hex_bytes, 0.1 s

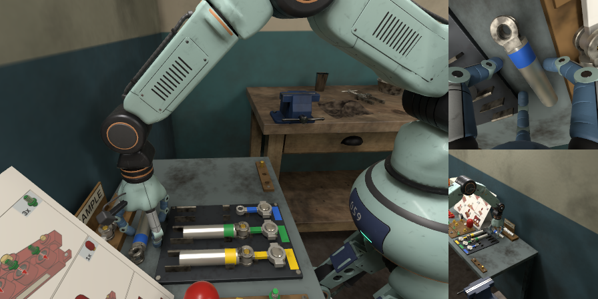R -173 413 379, -1 100 0, -58 -1 81, 64, tips 0 -41 147, 34 20 146, -35 20 146. Base. Camera 432, 0 48 88, 100 1 0

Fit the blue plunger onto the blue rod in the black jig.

8008008008008008008DB8008218007E47F280A81B7F3800800800800
